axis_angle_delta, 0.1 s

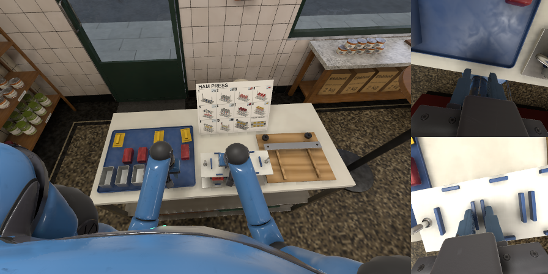R 441 -21 1028, 30 7 -95, 23 -97 0, 22. L 350 217 988, 0 0 -100, 26 -96 0, 30. Base. Camera 99 13 1744, 54 10 -84, 19 -98 0

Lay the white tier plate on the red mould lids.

right position: -0.1 0.0 -2.0; rotation: -0.63 -0.77 -0.04 0.2; gripper: 1.1
left position: 0.0 0.0 0.0
